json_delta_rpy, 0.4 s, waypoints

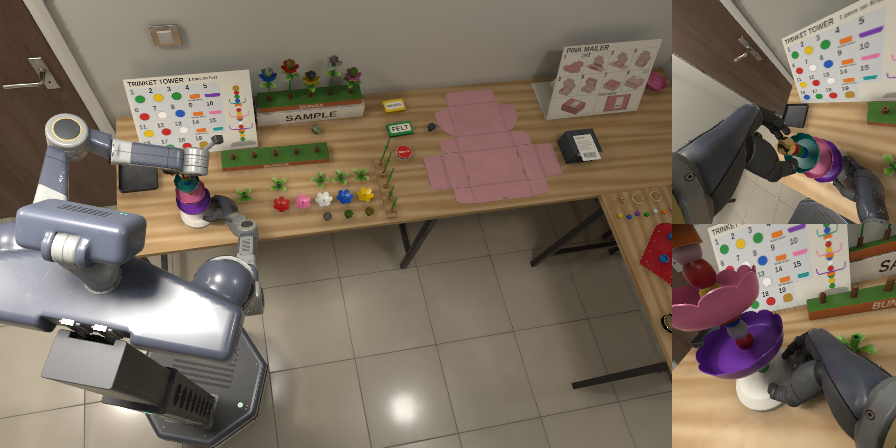R 505 29 34, -5 77 -64, 100 7 1, 29, tips 18 17 124, 16 78 125, 6 44 72, -9 41 64, -22 39 58. L 503 64 300, 0 0 -100, -50 -87 0, 39, tips 15 -20 124, 24 -74 125, 7 -73 125, -10 -40 66, -21 -39 59. Base. Camera -198 -405 1685, 41 -1 -91, 17 -98 8

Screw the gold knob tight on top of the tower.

{"right": {"position": {"x": -2.8, "y": -0.1, "z": -5.0}, "rotation": {"roll": -0.4, "pitch": 0.4, "yaw": 0.1}, "grip": 0.32, "thumb": {"thumb_x": -2.9, "thumb_y": -1.5, "thumb_z": 0.1}, "index": {"index_x": -1.3, "index_y": 0.8, "index_z": 0.0}, "middle": {"middle_x": 0.0, "middle_y": 0.0, "middle_z": -0.6}, "ring": {"ring_x": 0.0, "ring_y": 0.0, "ring_z": 0.1}, "little": {"little_x": 0.2, "little_y": 0.0, "little_z": 0.1}}, "left": {"position": {"x": 0.2, "y": 0.7, "z": -1.1}, "rotation": {"roll": 0.0, "pitch": 0.1, "yaw": -0.6}, "grip": 0.32, "thumb": {"thumb_x": 0.0, "thumb_y": -4.0, "thumb_z": 0.0}, "index": {"index_x": 0.0, "index_y": 1.0, "index_z": 0.0}, "middle": {"middle_x": 0.0, "middle_y": 1.0, "middle_z": 0.0}, "ring": {"ring_x": -0.1, "ring_y": 0.0, "ring_z": -0.2}, "little": {"little_x": 0.2, "little_y": 0.0, "little_z": 0.0}}}
